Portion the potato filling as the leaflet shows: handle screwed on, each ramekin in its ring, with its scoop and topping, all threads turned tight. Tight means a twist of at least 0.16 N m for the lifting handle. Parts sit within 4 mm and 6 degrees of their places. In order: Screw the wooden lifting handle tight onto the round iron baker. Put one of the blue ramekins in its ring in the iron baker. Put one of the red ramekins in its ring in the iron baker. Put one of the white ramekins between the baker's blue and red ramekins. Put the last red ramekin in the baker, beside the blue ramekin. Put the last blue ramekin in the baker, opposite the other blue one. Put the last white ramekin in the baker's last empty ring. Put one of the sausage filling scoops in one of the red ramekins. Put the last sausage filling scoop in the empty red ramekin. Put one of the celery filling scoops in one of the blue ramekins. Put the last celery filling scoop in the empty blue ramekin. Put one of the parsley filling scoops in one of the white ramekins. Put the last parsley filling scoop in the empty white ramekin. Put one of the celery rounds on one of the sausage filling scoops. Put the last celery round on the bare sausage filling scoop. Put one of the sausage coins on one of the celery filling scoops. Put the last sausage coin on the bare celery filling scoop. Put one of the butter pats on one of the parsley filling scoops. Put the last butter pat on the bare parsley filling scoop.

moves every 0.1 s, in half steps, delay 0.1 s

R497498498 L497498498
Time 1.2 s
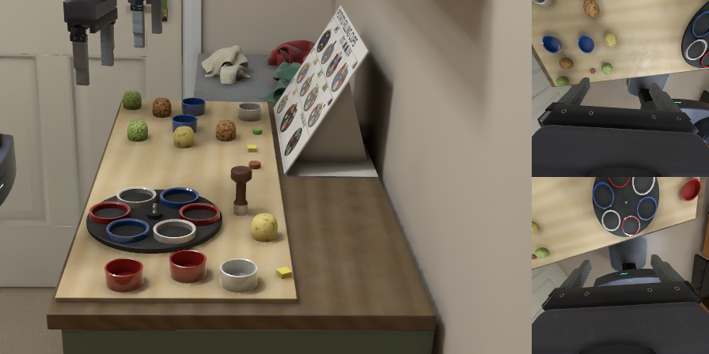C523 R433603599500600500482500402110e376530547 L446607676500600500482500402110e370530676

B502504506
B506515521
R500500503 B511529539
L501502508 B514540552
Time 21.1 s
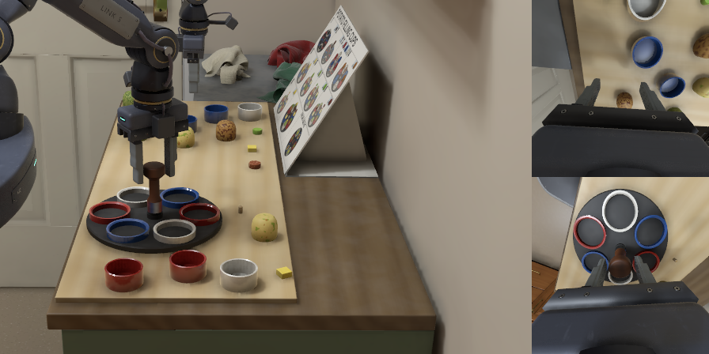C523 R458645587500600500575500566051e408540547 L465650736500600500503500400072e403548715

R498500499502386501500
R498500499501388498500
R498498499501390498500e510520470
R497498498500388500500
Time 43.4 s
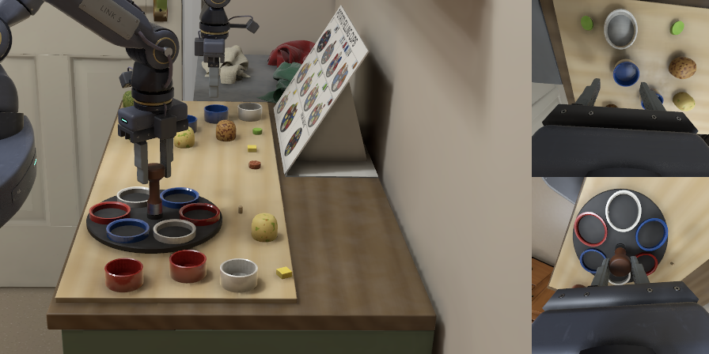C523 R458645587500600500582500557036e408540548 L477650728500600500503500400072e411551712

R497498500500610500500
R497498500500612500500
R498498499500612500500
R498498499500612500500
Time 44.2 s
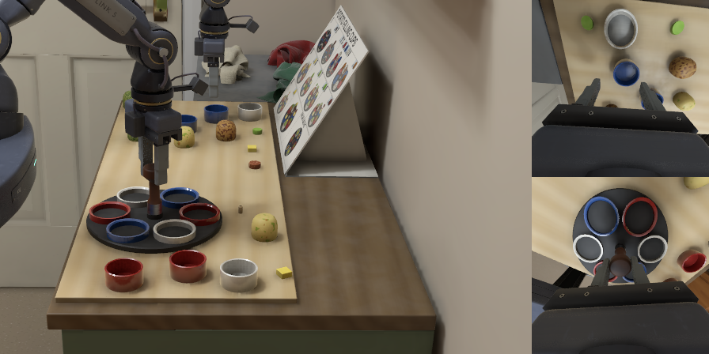C523 R458645587500600500552500415037e406535558 L477650728500600500503500400072e411551712

R500498500500614500500 L500506493
R500498500500612500500 L506518479
R500498500500610500500 L507532478
R498498499498608499500 L503540487
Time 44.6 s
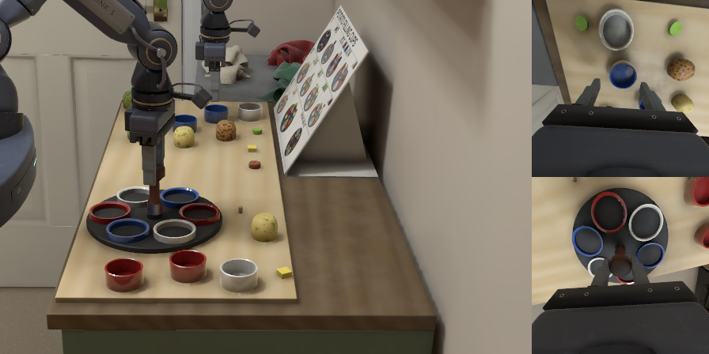C523 R458645587499600500472500404036e404534564 L478653725500600500503500400072e412552711

R498498499498610499500 L500538497
R498498499498612499500 L498530499
R498498499500614500500 L498522499
R498498499500612500500 L498512499
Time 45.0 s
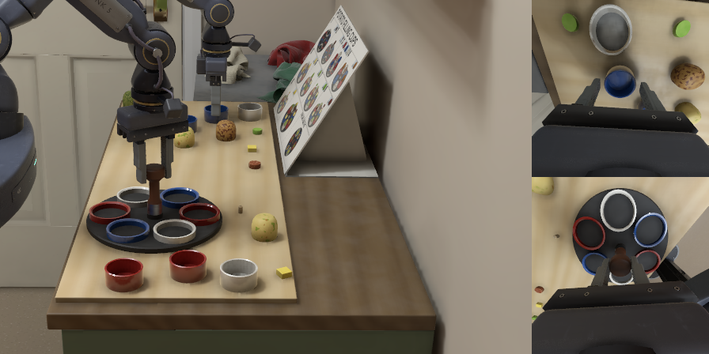C523 R458645588500600500411500454036e403533570 L479660725500600500503500400072e416555711

R498498499500610500500 L497506500
R498498499500610500500
R498498499500610500500
R498496499500612500500
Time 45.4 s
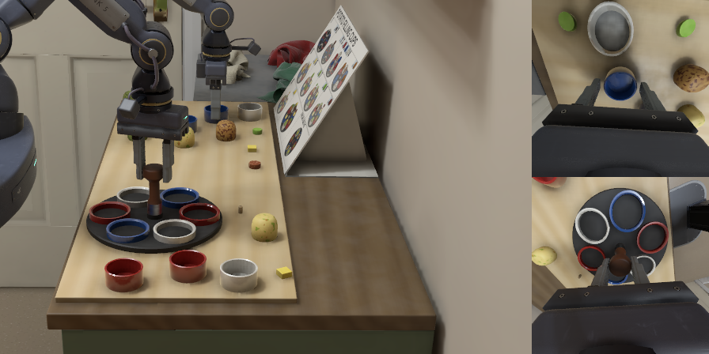C523 R458645588500600501406500533037e402532578 L479662725500600500503500400072e417556712

R498496499500588500500
R497498498500548500500
R497498498500516500500
hold
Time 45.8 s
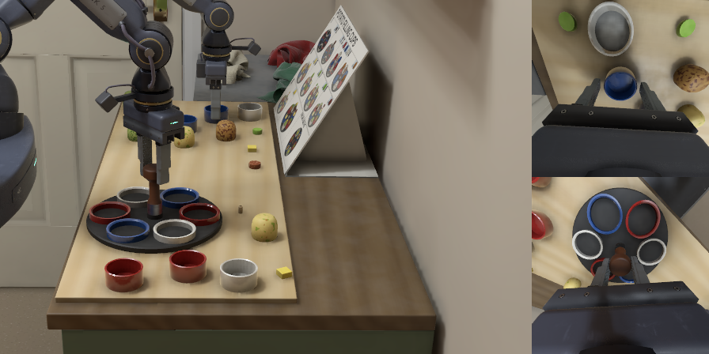C523 R458645588500600501432500574037e401532585 L479662725500600500503500400072e417556712

hold
R497498498499546502500
R497498498499586502500
R500498500500568500500
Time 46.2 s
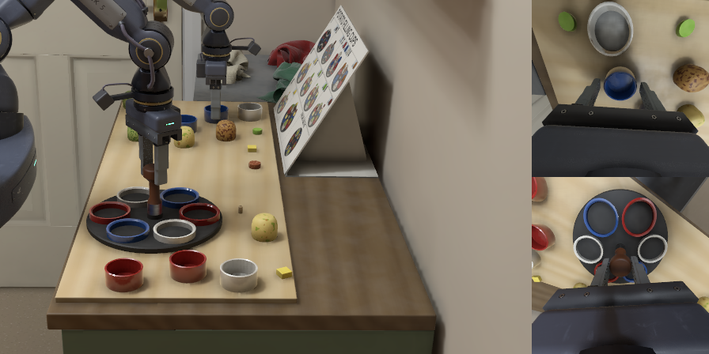C523 R458645587499600500450500586037e400532586 L479662725500600500503500400072e417556712

hold
hold
hold
R497500498500504500536 L498498499500500500480
hold
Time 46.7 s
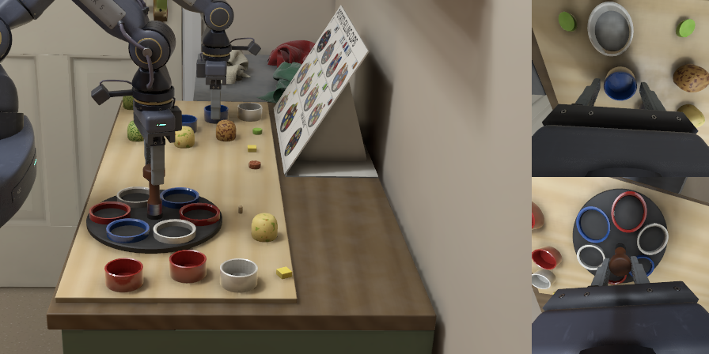C523 R458645587500600500467500594036e400533590 L479662725500600500503500400072e417556712

hold
R498498499
hold
hold
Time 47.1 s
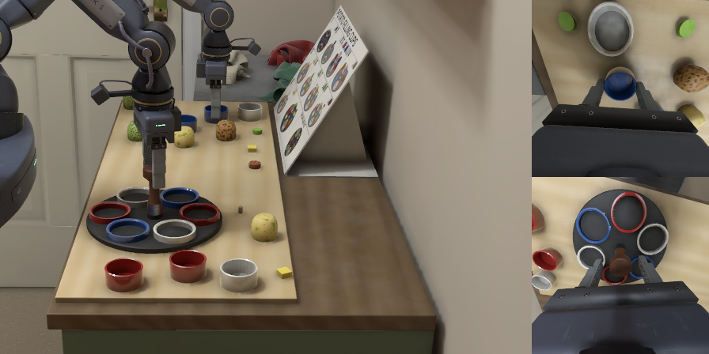C523 R458645587499600500469500595072e400533590 L479662725500600500503500400057e417556712

R498492499 L498486496
R498480499 L496468492
R497464498501494498500 L494452475
R497452498500484500500 L493446450
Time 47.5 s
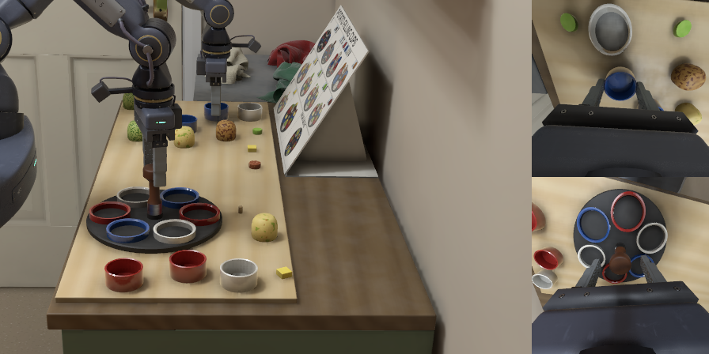C523 R458643588500600500469500595072e399533590 L479659724500600500503500400057e416555711

R495456484500474500500 L493450424500502500500
R494472458500468500500 L490458407500504500500
R492490438500466500500 L489468396500504500500
R491500433500464500500 L489476393500504500500
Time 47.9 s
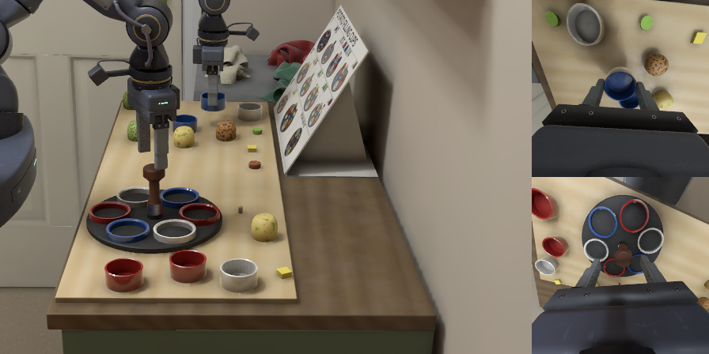C523 R457635584500600500453500588072e394530584 L477649710500600500501500400057e411547705

R490508434500464500500 L487482395500504500500
R491510436500464500500 L487486395
R490512434500464500500 L487488392499504502500
R490514437500466500500 L487490395499504502500
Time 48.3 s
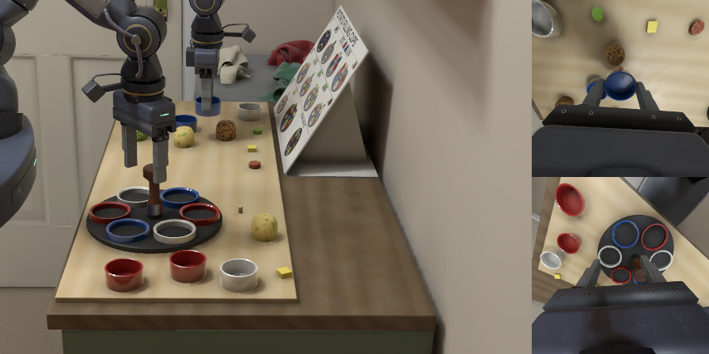C523 R456636570500600500432500573072e394529574 L475645688500600501499501400057e410543696

R490516437498466499500 L487492395500504500500
R490516437498464499500 L487494395500504500500
R490516437500464500500 L486496393498504499500
R492518438500466500500 L487498395498504499500
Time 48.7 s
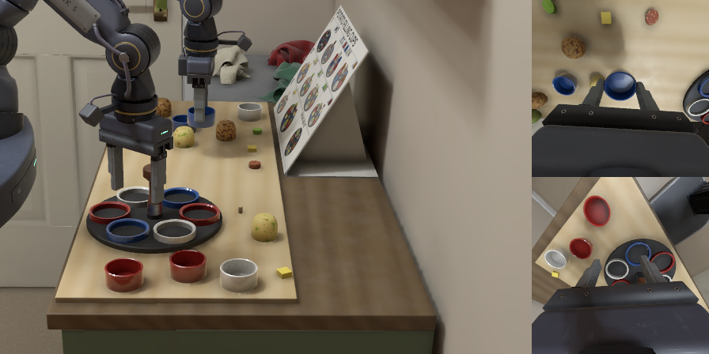C523 R454640556500600500415500552072e395530566 L473644665500600501496501400057e412541687

R491520440500466500500 L489498396500504500500
R491524440500464500500 L487500395500504500500
R491524446500464500500 L489502396
R492522454500466500500 L489504393498504499500e520518447
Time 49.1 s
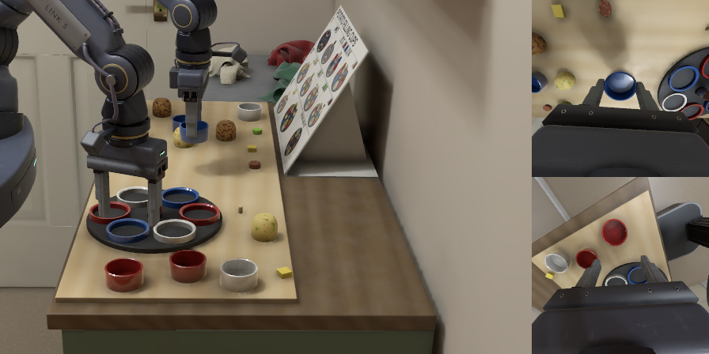C523 R453644543500600500404500529072e398532559 L471644643500600501493501400057e414542676

R496518466498472499500 L489504396
R496516479498478499500 L486506396499504502500
R496510492500486500500 L486508403500504500500
R497506498 L489512419498504499500
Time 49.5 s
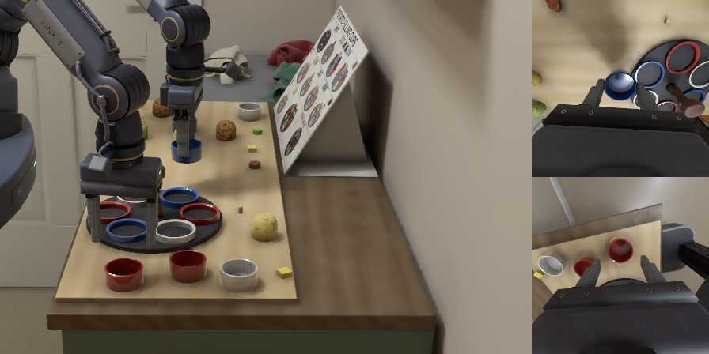C523 R452649535500600500400500508072e401534555 L468645620500600500491500400057e418546664

R497502500500498500500 L492510438498504499500
L494510458
L497508478
L497506490
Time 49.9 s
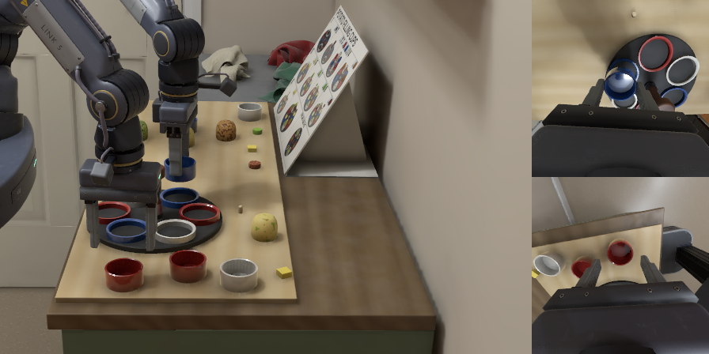C523 R452650535500600500400500505072e402534554 L467648605500600500488500401057e420550654

hold
L497500500
R499498502
hold
hold
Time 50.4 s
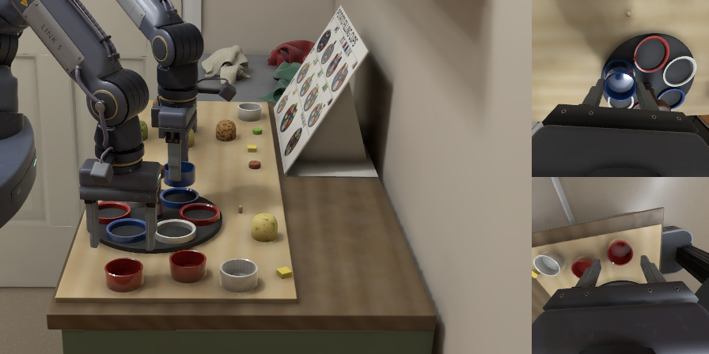C523 R452650535500600500400500505072e402534554 L467649604500600500488500401057e420551653

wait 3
R498496506 L498498506
hold
R498498503
L499498502
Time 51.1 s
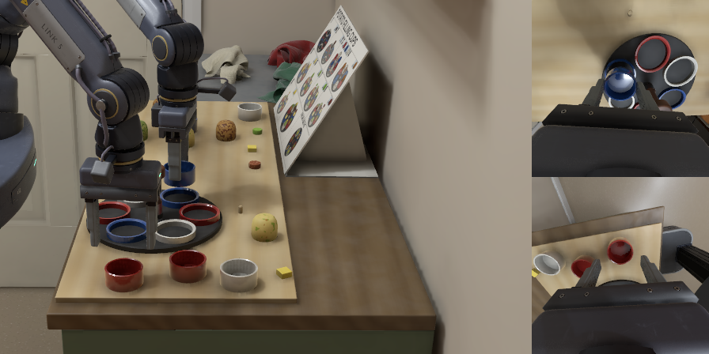C523 R452650535500600500400500505072e401534555 L467649604500600500488500401057e420550653

hold
R499502502 L499502502
R497524500 L499520502
R497546500 L500540503
R498548499 L499542502
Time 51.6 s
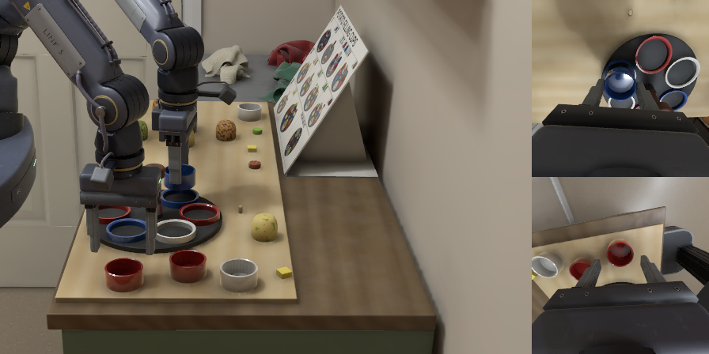C523 R451654535500600500400499505072e403535555 L467652604500600500488500401057e421551653

R497536500 L498532503
R498522503 L496518502
R498512503 L498510503
R499504502 L499504502
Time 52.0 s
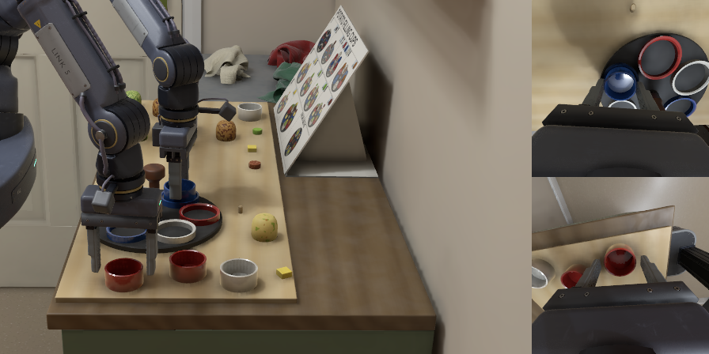C523 R452661535499600500400499505072e409539554 L467658604500600500488500401057e423554651

R497500500
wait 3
R499498502500500500480 L499500502500500500515
hold
hold
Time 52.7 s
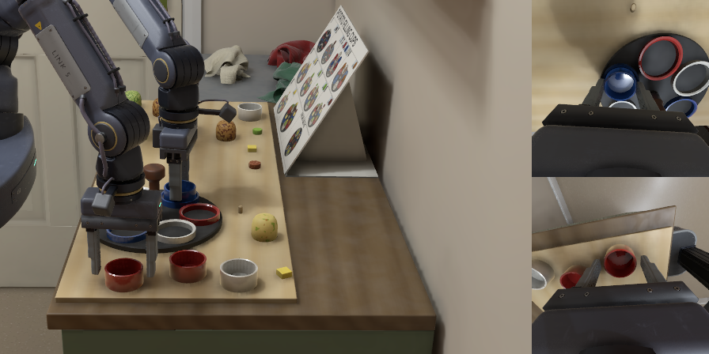C523 R452662535500600500400500505072e410539554 L467659604500600500488500401057e423554651

hold
hold
hold
R495488506498500499495 L499486502
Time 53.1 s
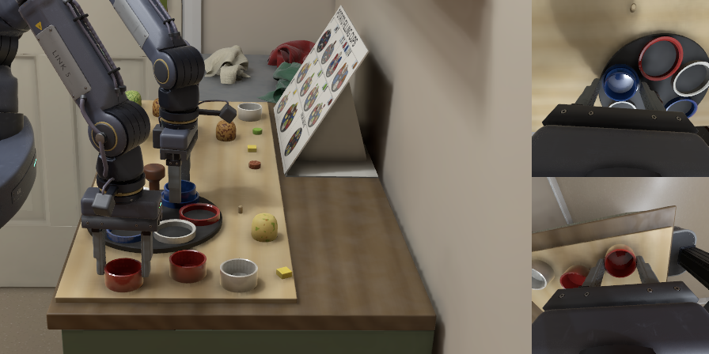C523 R452662535499600500400499505057e410539554 L467659604500600500488500401072e423555651

R492472514 L498464503
R483460532500496500500 L503454522500498500500
R472460557500490500500 L511464559500494500500
R462462579500484500500 L522474590500490500500
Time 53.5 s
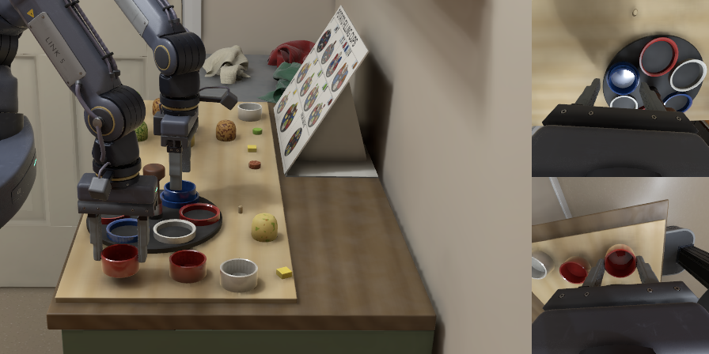C523 R449656539500600500400500503057e405536555 L468652607500600500489500401072e422552653

R458466594500478500500 L524482607500488500500
R457472598500476500500 L526486611500486500500
R459476600500476500500 L526490611500484500500
R463480600502476501500 L526492608500486500500
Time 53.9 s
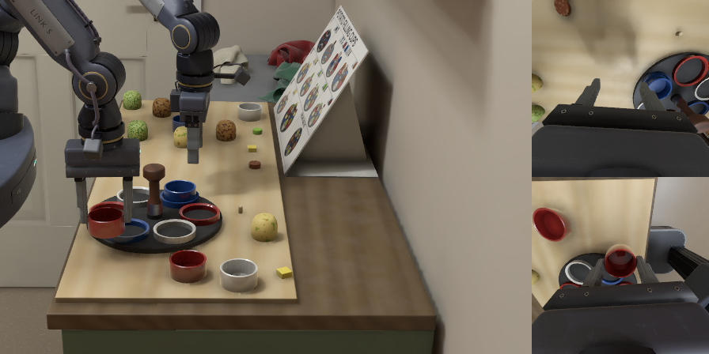C523 R441650559501600500401500487057e393530560 L473649629500600500499500400072e420547666

R468482604502476501500 L526492611500486500500
R477488599500476500500 L526492611500486500500
R490496588500478500500 L527492613501484498500
R503504565502482501500 L526494611501484498500
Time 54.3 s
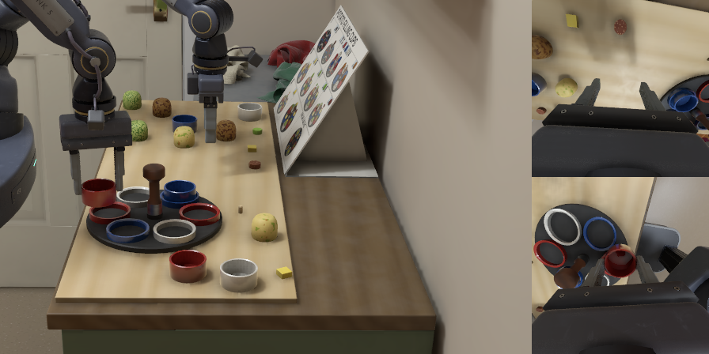C523 R435647579500600499405500470057e387527564 L479648653500600500509500400072e419546678

R511508541502486501500 L526496611500484500500
R513506520501490498500 L527496609500486500500
R510504507 L526496611502486501500
L526496608500486500500
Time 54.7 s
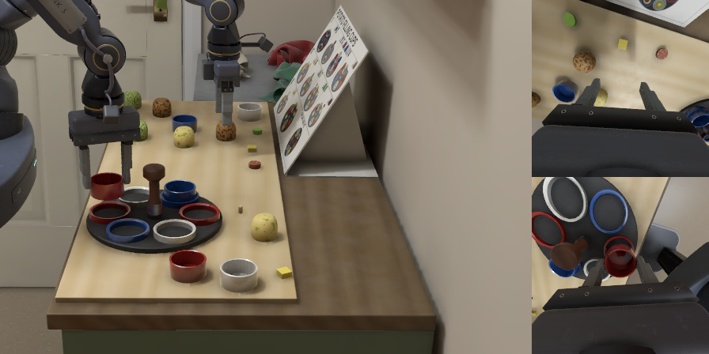C523 R438648587500600500408500461057e391528570 L485647676500600500520500402072e419547688

L526498608500486500500
R500498500 L526498608501486498500
L526500611501484498500
L524502607500486500500
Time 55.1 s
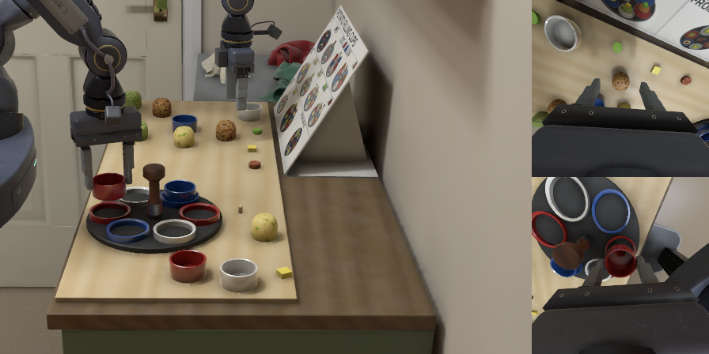C523 R438648587500600500408500461057e392528570 L491647700500600500531500405072e421552696

L526502611500486500500
L525504599501486498500
L520506586501486498500
L515508567502488501500
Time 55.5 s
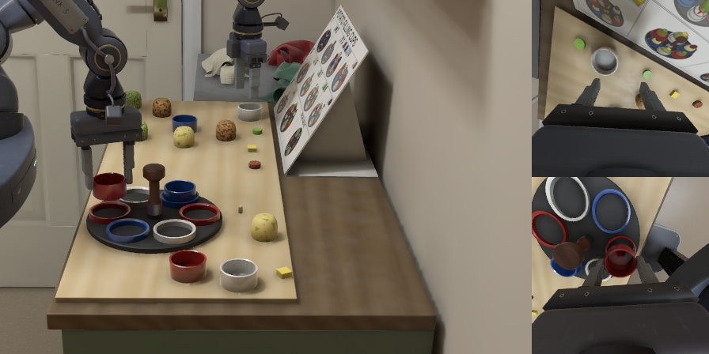C523 R438648587500600500408500461057e392528570 L497648722500600500541500409072e424560704

L510508543500490500500
L505506524501494498500
L501504511
hold
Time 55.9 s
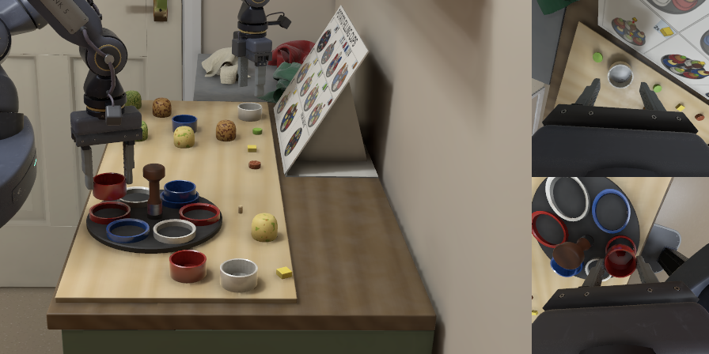C523 R438648588500600500408500461057e392528570 L499650731500600500546500411072e427567708

L498500499
hold
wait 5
R498500496 L498496496
hold
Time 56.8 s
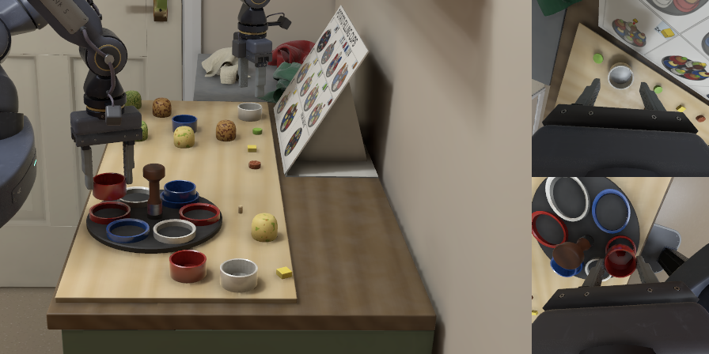C523 R438648587500600500408500461057e392528570 L499650731500600500546500411072e427567708

hold
hold
R497522498 L495526496
R495542496 L495552494
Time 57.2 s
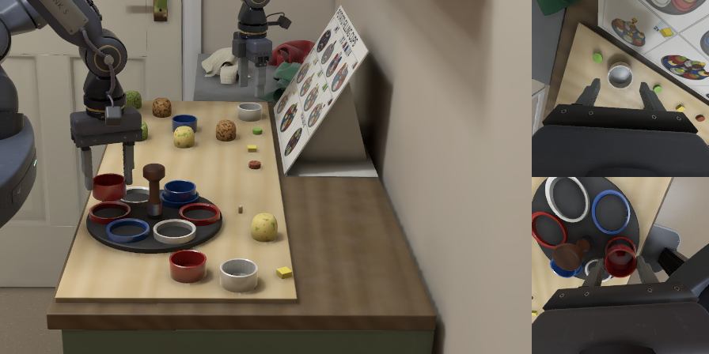C523 R438649587500600500408500461057e392528570 L499650730500600500546500411072e427567708

R497546498 L495556496
R497532500 L497538498
R496520499 L496522499
R497510498 L497514498
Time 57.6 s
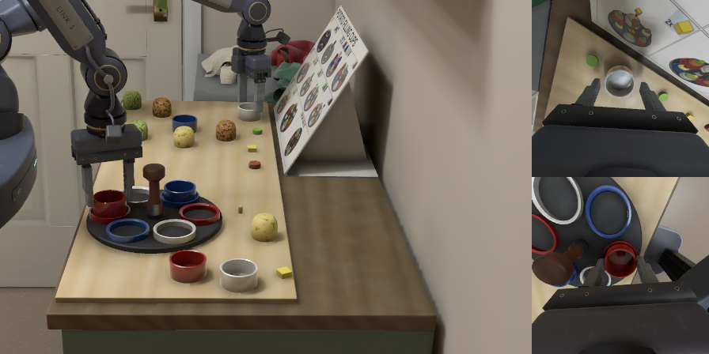C523 R438657587500600500408500461057e399531574 L499660730500600500546500411072e429570708

R500504497 L498506499
hold
R498500499
hold
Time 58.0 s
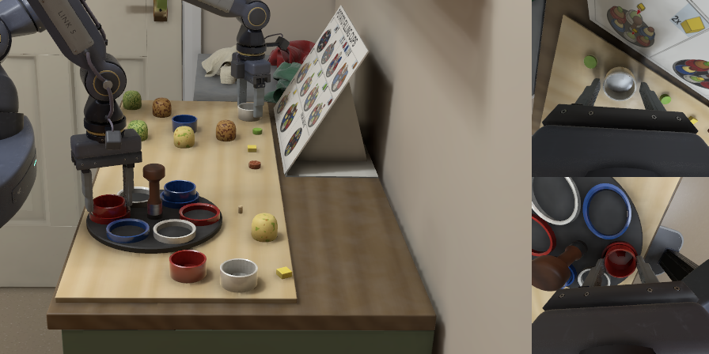C523 R438659587500600500408500461057e401532575 L498662730500600500546500411072e430571708

hold
R498500499500500500515 L498498499500500500480
hold
hold
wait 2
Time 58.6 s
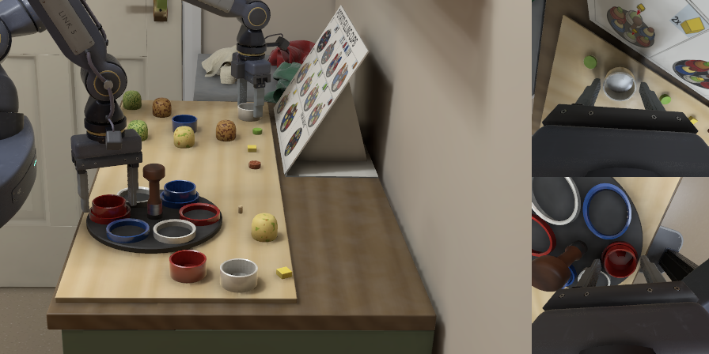C523 R438659587500600500408500461072e401532575 L499662730500600500546500411071e430571708

hold
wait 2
R498488499 L498486496
R498468499 L496466492
R496458482500496500500 L488452476
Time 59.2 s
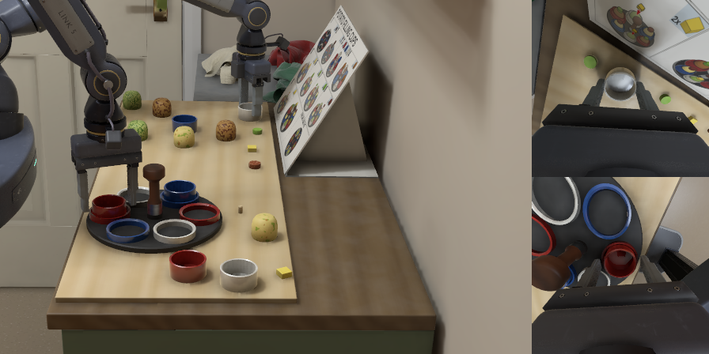C523 R438658587500600500408500461072e400531575 L499661730500600500546500411056e429571708

R494462452500488500500 L476446452
R505470428500480500500 L469450426
R530478417500476500500 L462460411e468440473
R554484420500474500500 L460472404
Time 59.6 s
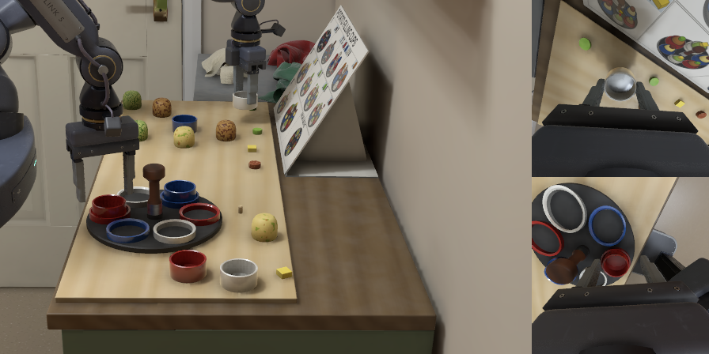C523 R438650578500600500411500454072e392529565 L495651720500600500546500411056e424560704

R565486421500474500500 L458478400
R567490428500474500500 L457482402
R571492431500474500500 L457484399
R574496433500474500500 L458486400
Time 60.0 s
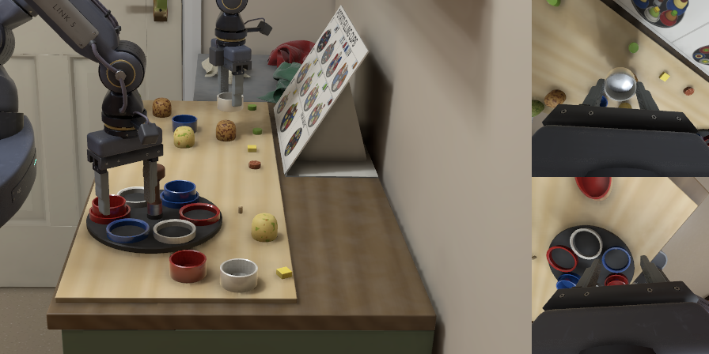C523 R451647562500600501422500438072e398531559 L486647700500600501546500411056e418549697

R575500434498474499500 L458490400
R571502441498474499500 L457492399
R560506451498474499500 L455494400
R548508461500478497500 L457494399
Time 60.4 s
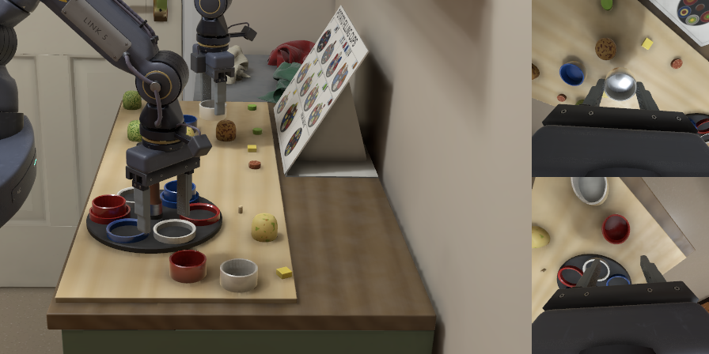C523 R467647548499600500435500424072e408537555 L478645678500600501546500411056e413542689

R531510476501484498500 L457496399
R517510488500490500500 L457496399
R507508498 L457498402
L457500399
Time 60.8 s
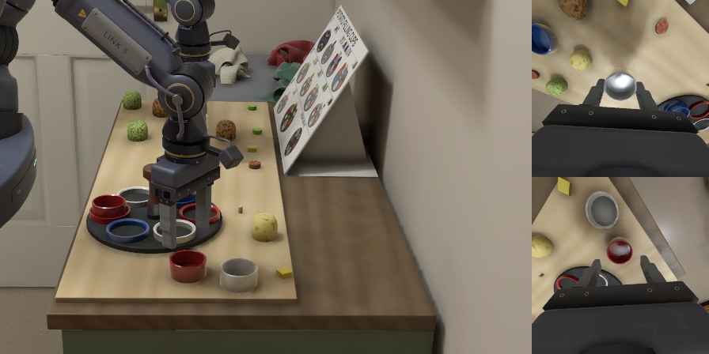C523 R475649542500600501446500416072e414542553 L469644656500600501546500411056e410539681

L457502399
L458502400
R498498499 L455504400
L455504400
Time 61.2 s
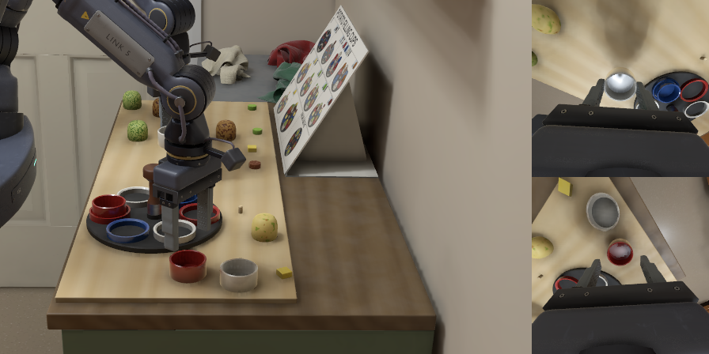C523 R475650542500600500446500416072e415542553 L460645635500600501546500411056e409538670

L457506402
L461508410
L466510419
L475510441
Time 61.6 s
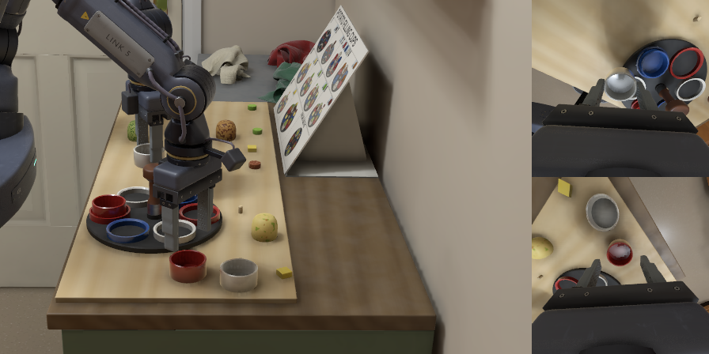C523 R476650542500600500446500416072e415542553 L451646614500600501546501411056e408539657

L480510460
R498498503 L487508480
L493504492
L497502498
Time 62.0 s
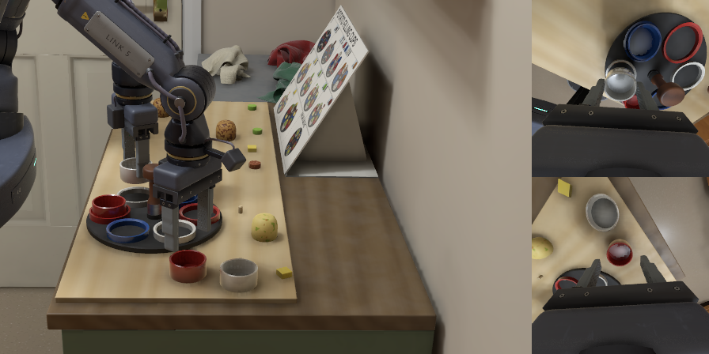C523 R475650542500600500446500416072e415542553 L447649604500600500546500411056e407541651

hold
hold
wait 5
R498498503 L499500504
R498498506
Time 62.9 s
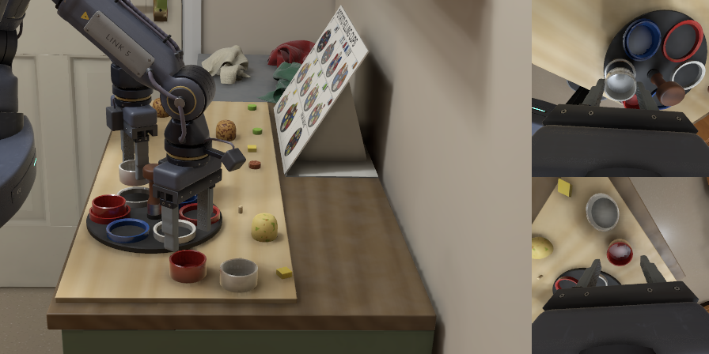C523 R475650542500600500446500416072e415542553 L447649604500600500546500411056e408541650

hold
L498498503
R497498500
R497502500 L496502502
R496524502 L497520500
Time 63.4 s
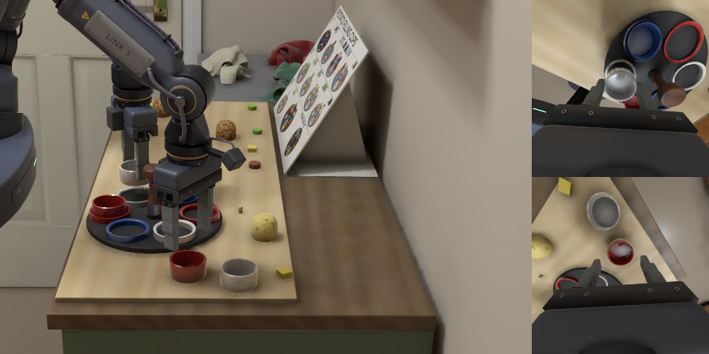C523 R475650542500600500446500416072e415542553 L447649604500600500546500411056e408541650

R496546505 L496540499e520518490
R498548503 L496542502
R498538503 L498532503
R498522503 L499518502
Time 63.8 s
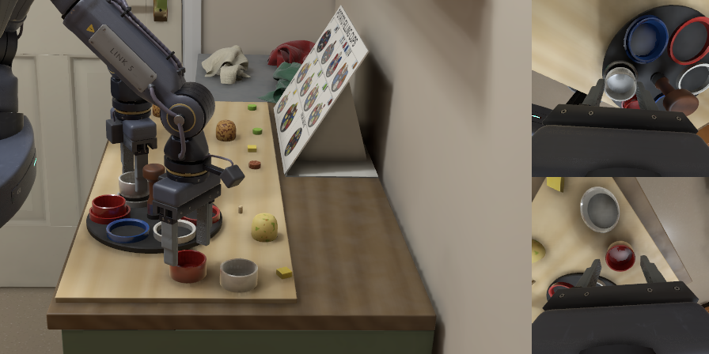C523 R475658542499600500446500416072e419545553 L447656604500600501546501411056e411544648

R496512502 L497510500
R499504502
hold
R499498502 L498500503
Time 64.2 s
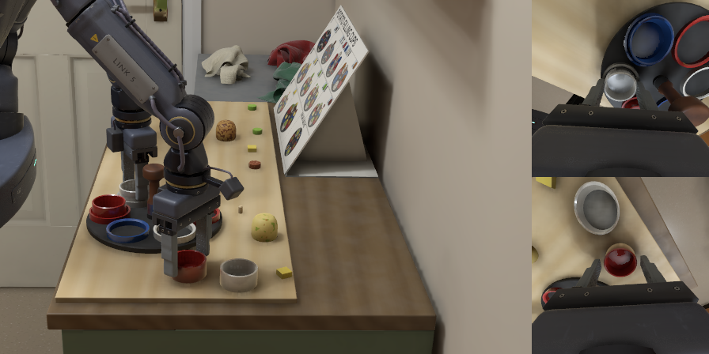C523 R475662543500600500446500416072e421547553 L447659604500600500546500411056e412545647

hold
hold
R497498500500498500480 L498500503500500500516
hold
hold
